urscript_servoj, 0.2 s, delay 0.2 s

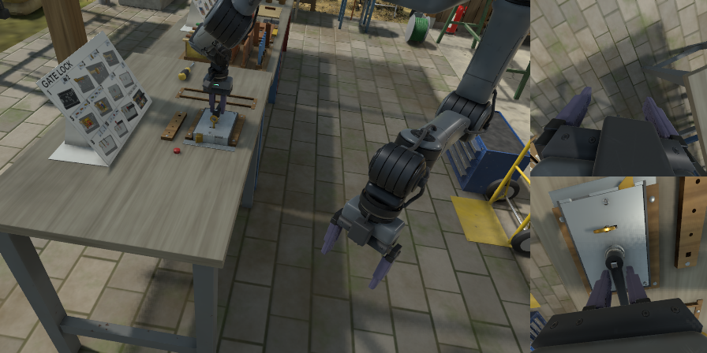R joints 45 3 128 91 56 -46 -41, 97 -505 70, 0 0 -100, 58 -81 0, 28. L joints -5 0 1 106 2 -91 -3, 440 253 215, 18 0 -98, 0 -100 0, 94. Torso joints 737. Base. Camera 892 382 761, -60 -48 -64, -68 73 10
servoj([0.7853, 0.0446, 2.2339, 1.5935, 0.9723, -0.7993, -0.7088]) # right
rq_move(178) # right
servoj([-0.0818, -0.0049, 0.0133, 1.8535, 0.0403, -1.5952, -0.0537]) # left
rq_move(0) # left
set_torso([0.737])
set_base([0.000, 0.000, 0.0000])

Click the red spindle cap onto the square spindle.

servoj([0.8497, 0.0177, 2.1593, 1.7271, 1.1288, -0.7991, -0.7971]) # right
rq_move(137) # right
servoj([-0.0806, -0.0048, 0.0135, 1.8529, 0.0402, -1.5954, -0.0539]) # left
set_base([0.000, 0.000, -0.0001])
